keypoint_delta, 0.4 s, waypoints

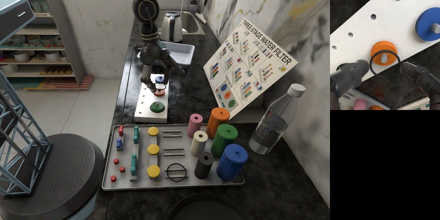R -9 437 618, 18 98 -12, 65 -3 76, 50, tips 0 -38 176, 30 118 163, 0 35 178, -30 118 163. Base. Camera 516, 2 69 72, 100 -3 0

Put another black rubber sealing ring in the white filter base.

R498525500503500504497501497t500500500i500504497m500500501r500504497 B500500500
